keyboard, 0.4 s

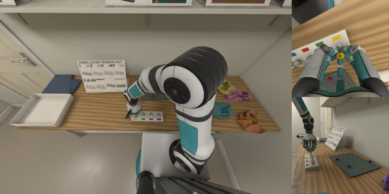R -83 707 336, 0 100 0, -23 0 97, 17, tips 0 -17 146, 16 -5 146, 10 13 147, -10 14 146, -16 -5 146. Camera 782, 0 82 57, 100 0 0

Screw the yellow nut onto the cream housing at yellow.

> e45 x15
